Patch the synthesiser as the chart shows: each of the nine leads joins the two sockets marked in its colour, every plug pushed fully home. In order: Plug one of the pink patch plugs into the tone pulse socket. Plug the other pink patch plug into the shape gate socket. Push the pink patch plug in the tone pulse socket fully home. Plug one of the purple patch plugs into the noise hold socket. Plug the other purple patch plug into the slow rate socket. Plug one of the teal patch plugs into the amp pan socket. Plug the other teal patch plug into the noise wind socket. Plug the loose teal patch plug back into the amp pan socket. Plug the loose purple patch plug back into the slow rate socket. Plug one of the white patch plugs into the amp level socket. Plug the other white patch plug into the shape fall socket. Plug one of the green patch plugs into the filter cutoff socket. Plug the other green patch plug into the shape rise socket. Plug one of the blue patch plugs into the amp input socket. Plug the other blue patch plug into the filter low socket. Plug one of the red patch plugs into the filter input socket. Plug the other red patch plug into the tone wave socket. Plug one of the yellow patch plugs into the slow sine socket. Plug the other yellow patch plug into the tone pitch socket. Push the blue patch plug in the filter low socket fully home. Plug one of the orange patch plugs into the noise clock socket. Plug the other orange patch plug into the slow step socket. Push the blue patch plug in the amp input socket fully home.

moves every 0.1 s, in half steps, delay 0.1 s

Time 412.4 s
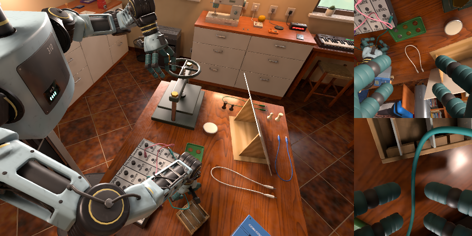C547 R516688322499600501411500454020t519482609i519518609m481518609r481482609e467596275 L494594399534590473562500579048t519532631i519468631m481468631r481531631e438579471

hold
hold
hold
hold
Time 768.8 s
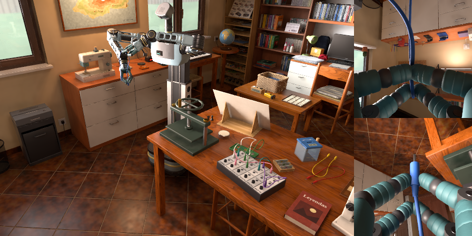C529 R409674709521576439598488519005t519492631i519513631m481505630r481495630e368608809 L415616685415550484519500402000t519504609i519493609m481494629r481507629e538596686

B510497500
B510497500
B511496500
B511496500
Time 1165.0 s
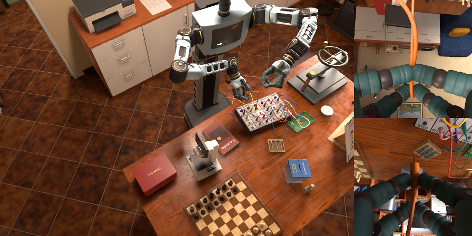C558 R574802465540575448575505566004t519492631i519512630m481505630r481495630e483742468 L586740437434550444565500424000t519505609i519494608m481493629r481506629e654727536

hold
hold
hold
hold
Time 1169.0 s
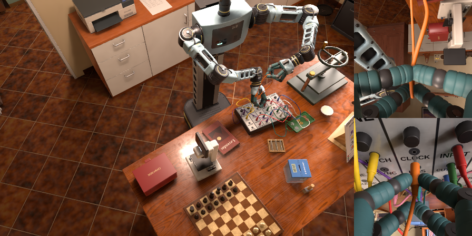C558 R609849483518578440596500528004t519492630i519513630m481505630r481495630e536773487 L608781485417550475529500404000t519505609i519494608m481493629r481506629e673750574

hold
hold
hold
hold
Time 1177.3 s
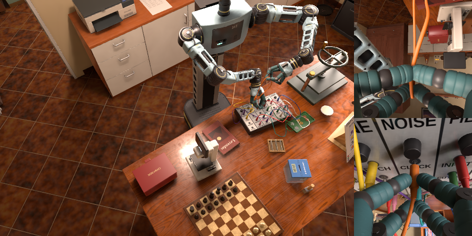C558 R609852483519577439596500529004t519491630i519511631m481507632r481496632e535778489 L609786485417550475529500404000t519505609i519494608m481493629r481506629e672751573

Rt500510496i500482492m500479489r500522488
Rt500511495i500481491m500478488r500523487
R497500497t500509496i500483492m500481489r500519489
R497494497t500501499i500493497m500494495r500506495
R497488497t500492500i500505499m500508498r500490498
R496484499t500489501i500509500m500513499r500484499
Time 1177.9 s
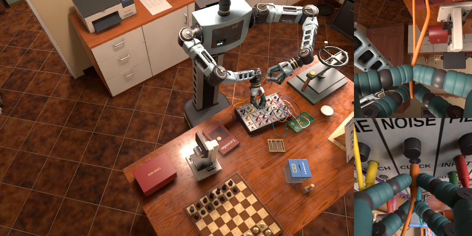C558 R609852483518577439596500529005t519490630i519512631m481507631r481495632e535778488 L609786485417550475529500404000t519505609i519494608m481493629r481506629e672751573

R496482501t500489501i500509501
R499486502502500499500t500494501
R501490504504500501500t500498500i500502500
R502494506
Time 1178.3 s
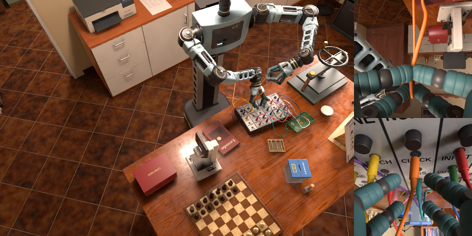C558 R609850483518577439596500529024t519479631i519520631m481519631r481481631e534777487 L609786485417550475529500404000t519505609i519494608m481493629r481506629e672751573

R501496504504500501500
hold
hold
hold
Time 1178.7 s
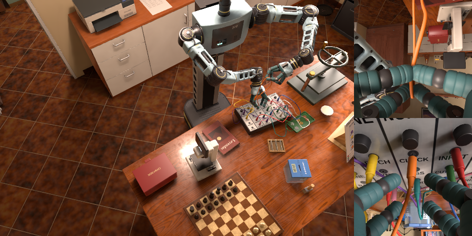C558 R609849483518579441596500529024t519480631i519520631m481520631r481480631e534777487 L609786485417550475529500404000t519505609i519494608m481493629r481506629e672751573

R499498502
R498498501
R496498499496500499500
R493498496493500498500e501494498
R493498496
hold
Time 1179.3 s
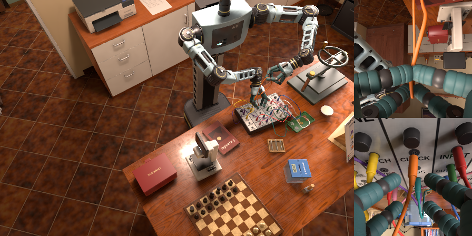C558 R609849483518577439596500529024t519480631i519520631m481520631r481480631e534777487 L609786485417550475529500404000t519505609i519494608m481493629r481506629e672751573

hold
hold
R496500499t500504500i500496500m500495500r500505500
R496500499498498501500
Rt500504500i500496500r500505500
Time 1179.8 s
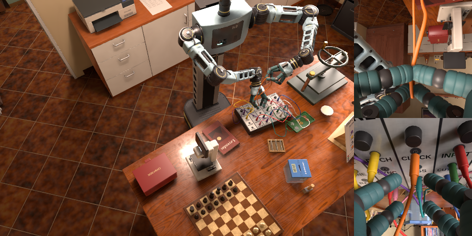C558 R608849482519577439596500529021t519481631i519518631m481518631r481482631e534776487 L609786485417550475529500404000t519505609i519494608m481493629r481506629e672751573

Rt500504500i500496500m500495500r500505500
Rt500504500i500496500m500495500r500505500
Rt500504500i500496500r500505500
Rt500504500i500496500m500495500r500505500
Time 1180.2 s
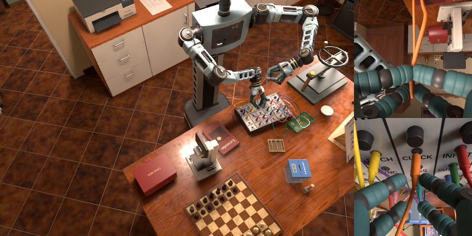C558 R608849482519576438595500530011t519486631i519514631m481512631r481488631e534776487 L609786485417550475529500404000t519505609i519494608m481493629r481506629e672751573

Rt500504500i500496500m500495500r500505500
R499500502t500504500i500501500m500495500r500505500
R501500504t500505500m500495500r500505500
Rt500499500m500495500r500505500
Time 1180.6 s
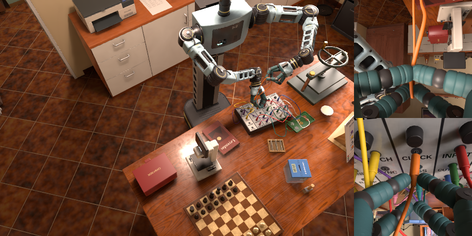C558 R608849482519576438595500530006t519491631i519513631m481507631r481493631e534776487 L609786485417550475529500404000t519505609i519494608m481493629r481506629e672751573

R501504502m500494500r500506500
R498508501m500493499r500506499
R496512501t500507498i500492497m500490495r500511495
R496512501i500491497m500489494r500512494
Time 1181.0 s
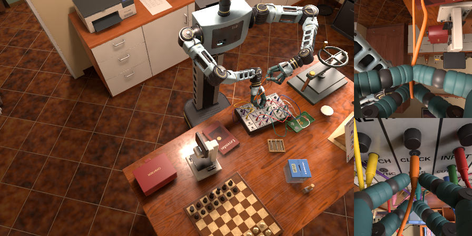C558 R609850483519576438595501530008t519489631i519514631m481506633r481494633e535776488 L609786485417550475529500404000t519505609i519494608m481493629r481506629e672751573

R496514501t500509497i500490496m500488493r500513493
R496514501t500509497i500488496m500487493r500514493
R498512499t500509496i500487495m500485492r500515492
R498508499t500509496i500486494m500484492r500516491
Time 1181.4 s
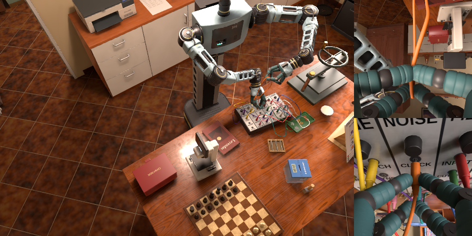C558 R609852483519576438595500530004t518493631i519513631m481506632r481495632e535777488 L609786485417550475529500404000t519505609i519494608m481493629r481506629e672751573

Rt500510495i500484493m500483491r500517490
Ri500483493m500482490r500518489
Rt501511495i500482492m500481489r500519489
Rt501512494i500481491m500479488r500521488
Ri500480491r500522487
Rt500510495i500482492m500481489r500519489
R497502497t500502498i500491496m500493495r500507495
R497500497t500492501i500501500m500507499r500492499
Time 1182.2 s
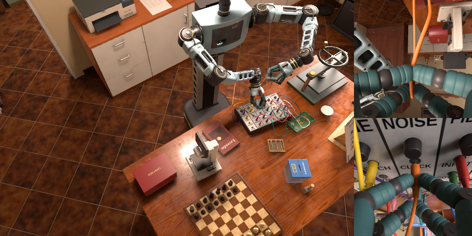C558 R609852483519577439595500530003t519493630i519513630m481506631r481495632e535778488 L609786485417550475529500404000t519505609i519494608m481493629r481506629e672751573

R497498497t500489501i500505501m500512500r500487500
R498496494t500490501i500507501
R500496494i500506501
R500496494i500503500r500497500
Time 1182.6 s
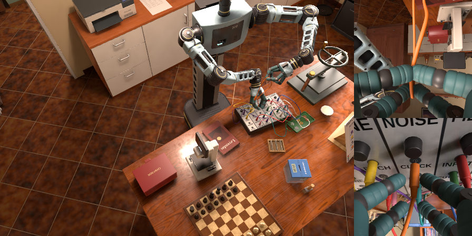C558 R609852482519577438595500530017t518483631i519516631m481515631r481485631e535778488 L609786485417550475529500404000t519505609i519494608m481493629r481506629e672751573

Ri500501500
Ri500499500
hold
Rt500501500
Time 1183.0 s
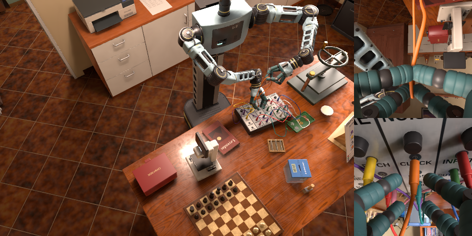C558 R609852482519576438595501530022t518481631i519518631m481518631r481482631e535777488 L609786485417550475529500404000t519505609i519494608m481493629r481506629e672751573

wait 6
Rt501501500
Rt500505500i500495500m500495500r500506500
R497498503
R497496505t500505500i500495500m500495500r500506500
R497494505t500505500i500495500m500495500r500506500
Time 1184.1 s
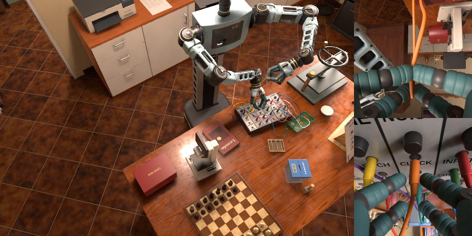C558 R609852482519576438595500530012t519486631i519514631m481514631r481487631e535777488 L609786485417550475529500404000t519505609i519494608m481493629r481506629e672751573

R497494505t500505500i500495500m500495500r500506500
Rt500505500i500499500m500495500r500506500
Rt500499500m500494500r500506500
R497498503i500500499m500494500r500506500
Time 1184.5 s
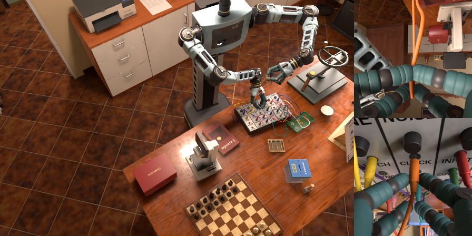C558 R609851482519576438595501530007t519490632i519513632m481509631r481493631e535777488 L609786485417550475529500404000t519505609i519494608m481493629r481506629e672751573

Rt500499499m500494499r500506499
Rm500493499r500506499
Rt500508497i500488496m500488494r500513494
Rt500518492i500473486m500473483r500528482
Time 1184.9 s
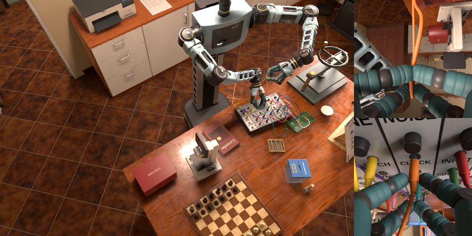C558 R609851482519576438595500530009t519488631i519513631m481507633r481494633e535777488 L609786485417550475529500404000t519505609i519494608m481493629r481506629e672751573

Rt500521490i500469482m500468478r500532477
Rt500520490i500470482m500469478r500532477
Rt500519489i500469481m500469478r500532477
hold
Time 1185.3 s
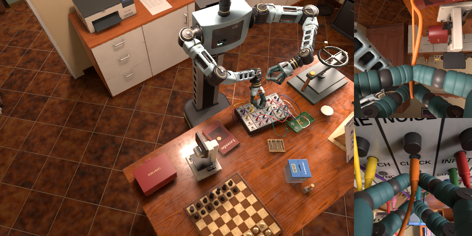C558 R609851482519576438595500530003t519492630i519511631m481505632r481496632e535777488 L609786485417550475529500404000t519505609i519494608m481493629r481506629e672751573

Rt500513494i500477489m500476486r500524485
R498498501t500511495i500480490m500479488r500522487
R500498500
hold
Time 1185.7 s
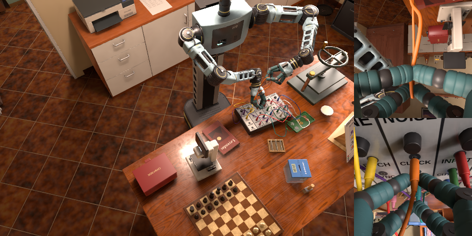C558 R609851482519576438595500530004t519492630i519512631m481506632r481496632e535777488 L609786485417550475529500404000t519505609i519494608m481493629r481506629e672751573

R499500498
R499500498
R499502498
R499502498
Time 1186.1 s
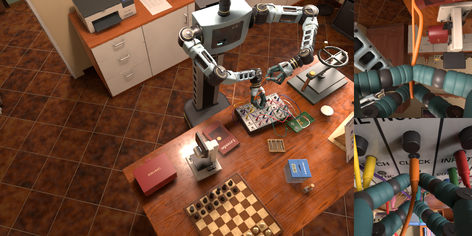C558 R609851482519576438595500530004t519492630i519512631m481506632r481496632e535777488 L609786485417550475529500404000t519505609i519494608m481493629r481506629e672751573

R499502498
Rt500515493i500475487m500474484r500526483
R498504501t500517491i500471484m500471481r500530480
Rt500520489i500468480m500467477r500533476
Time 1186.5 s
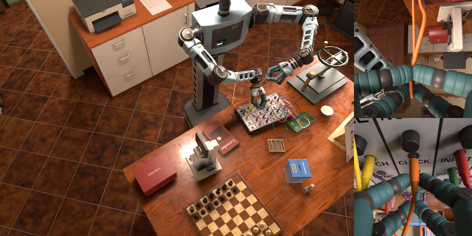C558 R610851482519576438595500530003t519492630i519511631m481506632r481496632e535777488 L609786485417550475529500404000t519505609i519494608m481493629r481506629e672751573

Rt500522487i500465476m500464473r500536472
Rt500524485i500462472m500462468r500539467
Rt500520487i500467474m500460466r500540465
hold
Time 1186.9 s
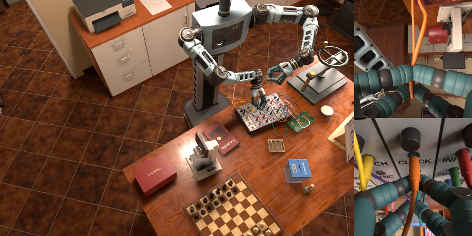C558 R610852481519576438596501529000t518498627i519506629m481505632r481496632e535778489 L609787484417550475529500404000t519505609i519494608m481493629r481506629e672751573

hold
Ri500465472
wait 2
Rt501515491i500469477m500465472r500536471
R496498509t501503498i500484490m500483488r500517487
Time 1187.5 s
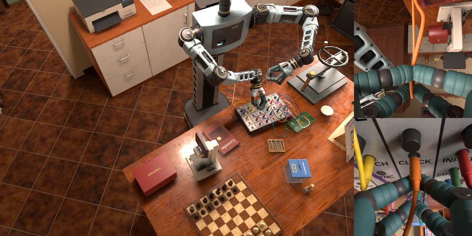C558 R610852481519576438596501529000t517498627i519507630m481505631r481496632e535778489 L609786485417550475529500404000t519505609i519494608m481493629r481506629e673751573

Rt501489503i500504499m500505498r500495497
R496498509t501485504i500511501m500512500r500487499
R495496514t501484504i500514503m500511501
R494496510t501489502i500512502
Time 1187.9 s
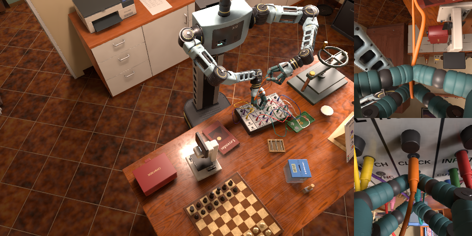C558 R610852482519576438596501530004t518489629i519510630m481509630r481492630e535778489 L609786485417550475529500404000t519505609i519494608m481493629r481506629e672751573

R496496507t500496501i500504501r500496501
R495496505t500501500i500501500
Rt500503500i500498500
R497498505
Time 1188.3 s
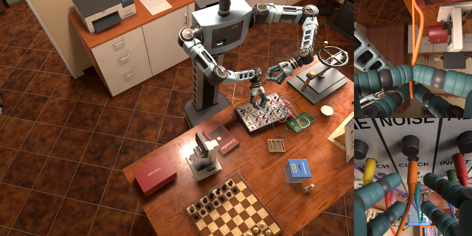C558 R609852483519576438595500530022t519480632i519519631m481517631r481483631e535778489 L609786485417550475529500404000t519505609i519494608m481493629r481506629e672751573

hold
hold
hold
Rt500502500i500498500m500498500r500502500
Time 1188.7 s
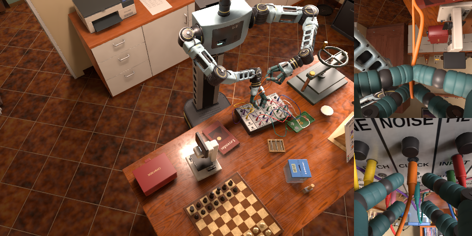C558 R609851484519576438595501530018t519483631i519517631m481517631r481483631e535778489 L609786485417550475529500404000t519505609i519494608m481493629r481506629e672751573

Rt500506500i500494500m500495500r500505500
Rm500495500r500505500
Rt500506500i500494500m500495500r500505500
Ri500494500m500495500r500505500
Rt500501500i500499500m500495500r500505500
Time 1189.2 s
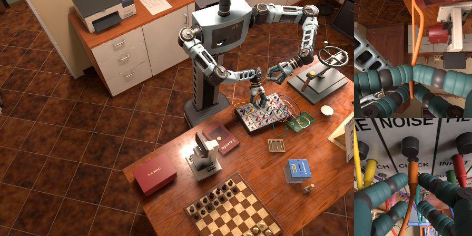C558 R609851484519576438595500530008t519488632i519513632m481512631r481487631e535778489 L609786485417550475529500404000t519505609i519494608m481493629r481506629e672751573

Rt500500499m500494500r500505500
Rm500495500r500506500
Rt500507497i500490496m500495497r500506497
Rt500513495i500481492m500487492r500513492
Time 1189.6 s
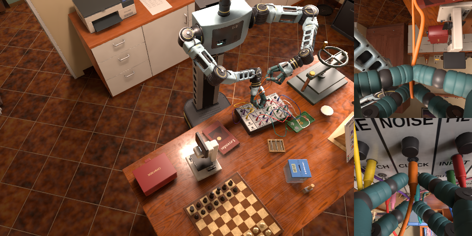C558 R609851484519576438595500530009t519488631i519512632m481507632r481493632e535778489 L609786485417550475529500404000t519505609i519494608m481493629r481506629e672751573

Rt500518492i500474487m500479487r500521487
Rt500518492i500474486m500479487r500521487
Rr500520488
R498498501m500480488
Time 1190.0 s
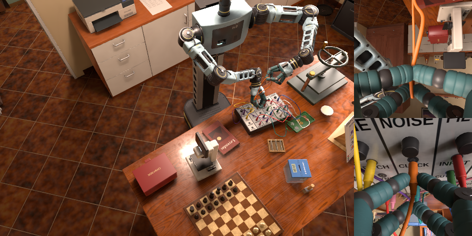C558 R609851484519576438595500530005t519490631i519511632m481505630r481495630e535778489 L609786485417550475529500404000t519505609i519494608m481493629r481506629e672751573

Rt500516492
hold
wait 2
R498496499
R497496497
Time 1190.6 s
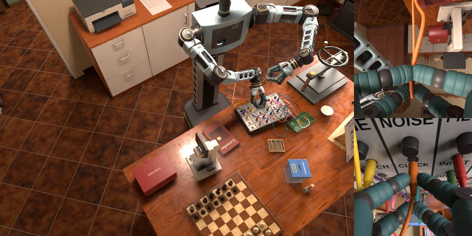C558 R609851483519576438595501530005t519490631i519511632m481505630r481495630e535778489 L609786485417550475529500404000t519505609i519494608m481493629r481506629e672751573

hold
R498496499
hold
hold
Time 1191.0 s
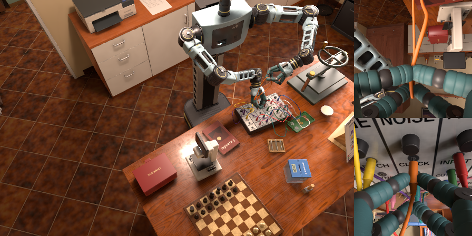C558 R609851483519576438595500530005t519490631i519511632m481505630r481495630e535778488 L609786485417550475529500404000t519505609i519494608m481493629r481506629e672751573

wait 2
R496500501
R496502501
hold
R498504501
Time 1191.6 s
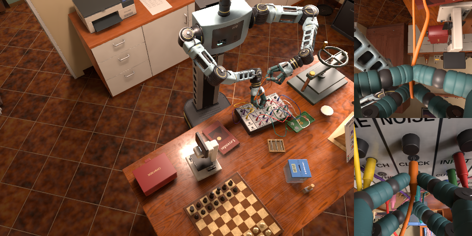C558 R609851483519576438595500530005t519490631i519511632m481505630r481495630e535778488 L609786485417550475529500404000t519505609i519494608m481493629r481506629e672751573

R498506501
hold
hold
hold
